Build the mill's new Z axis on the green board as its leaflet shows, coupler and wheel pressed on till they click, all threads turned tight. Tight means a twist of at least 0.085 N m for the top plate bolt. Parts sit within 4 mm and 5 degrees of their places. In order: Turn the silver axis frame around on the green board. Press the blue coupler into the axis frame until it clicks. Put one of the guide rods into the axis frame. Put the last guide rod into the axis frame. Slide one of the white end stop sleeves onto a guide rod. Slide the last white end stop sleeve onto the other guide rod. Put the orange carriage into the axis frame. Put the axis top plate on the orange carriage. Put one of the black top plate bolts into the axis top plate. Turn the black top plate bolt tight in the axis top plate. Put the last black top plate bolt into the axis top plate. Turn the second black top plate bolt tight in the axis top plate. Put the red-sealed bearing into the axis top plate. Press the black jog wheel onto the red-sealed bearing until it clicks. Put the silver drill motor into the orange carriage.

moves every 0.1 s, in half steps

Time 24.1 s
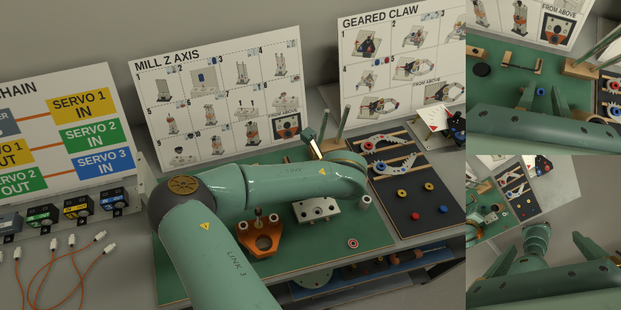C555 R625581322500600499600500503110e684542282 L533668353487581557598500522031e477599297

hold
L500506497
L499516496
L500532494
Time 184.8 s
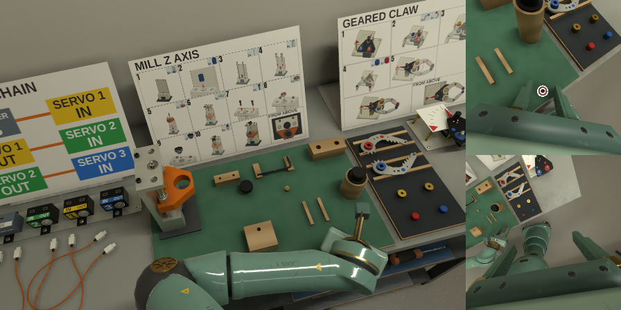C555 R625581322500600499600500503110e684542282 L556679313531581550584500446040e468624276

L500510500
hold
hold
L500498497500500500460
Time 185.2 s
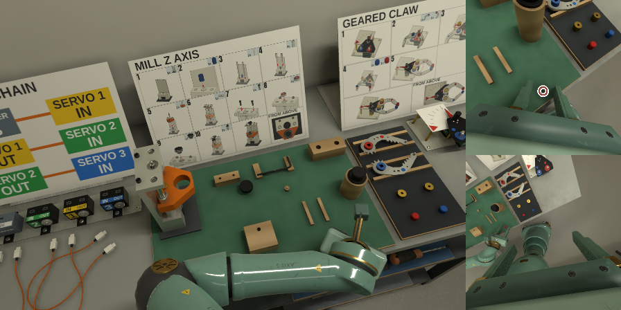C555 R625581322500600499600500503110e684542282 L556680313531581550584500446038e468625276

hold
hold
L500500500
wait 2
L500486500
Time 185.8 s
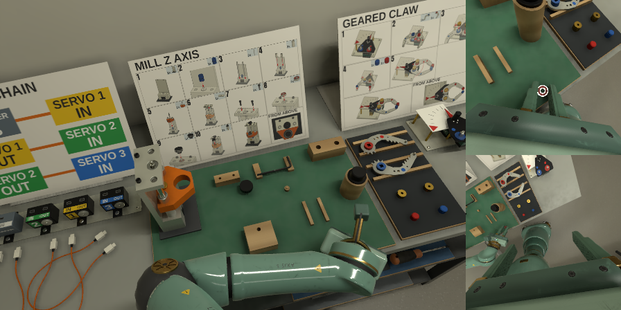C555 R625581322500600499600500503110e684542282 L556680313531581550584500446020e468625276

L496470501500498500500
L479448507500490500500
L459432512500480500500
L442432515500466500500
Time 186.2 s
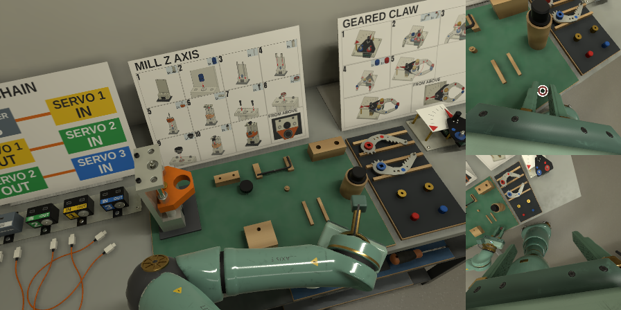C555 R625581322500600499600500503110e684542282 L552670314528581552588500452020e465620276

L433438517500454500500
L429444519500448500500
L428446520499446501500
L426448519500446503500
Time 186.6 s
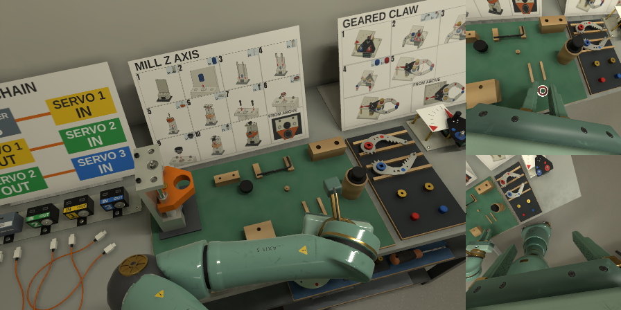C555 R625581322500600499600500503110e684542282 L537658318509581558599499485020e461615275

L425450517500446503500
L425452517501446501500
L425452517500446500500
L423454516499446501500
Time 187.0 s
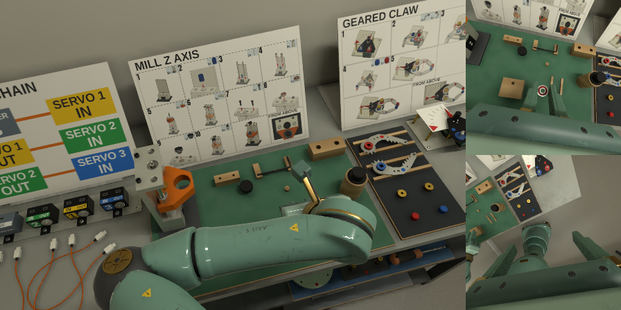C555 R625581322500600499600500503110e684542282 L522648322487581557597499523020e459609276

L422454514499446501500
L422456514499446501500
L422456514499446501500
L422456514499446501500
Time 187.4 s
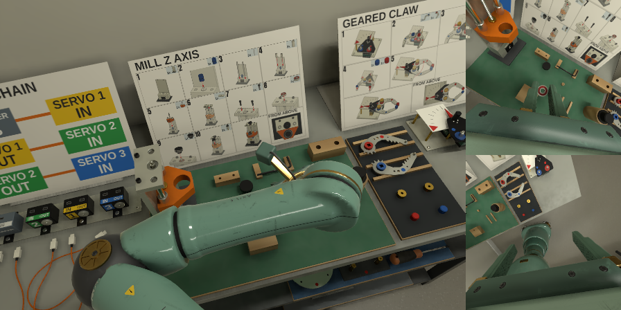C555 R625581322500600499600500503110e684542282 L506639325467581548582500557020e456600277

L423456513500446503500
L423458510500446500500
L422458512500446500500
L425460512500448500500e493442496
